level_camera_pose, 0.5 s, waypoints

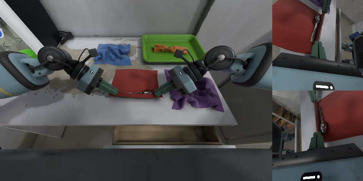R 87 330 201, -76 62 -20, 0 30 95, 2. L -88 331 208, 76 62 -19, 1 -30 -95, 2. Base. Head 0 57. Camera 495, 0 84 54, 100 0 0
R522583300424562480500530595002 L478583302576562481501470405002 B500500500 E500500

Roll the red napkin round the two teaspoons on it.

R522583305424560474499539592004 L478583307576559475501461408004 E499499
